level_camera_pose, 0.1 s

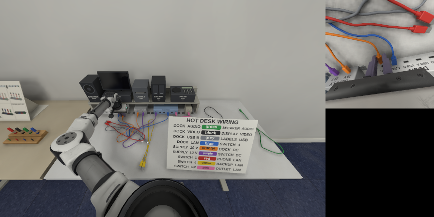R -314 624 589, 0 97 23, -100 0 0, 15. Base. Head 0 43. Camera 653, 0 68 73, 100 0 0
R422656397500597523400500500015 B500500500 E500500

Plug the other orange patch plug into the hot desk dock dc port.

R422656397500597523400500500000
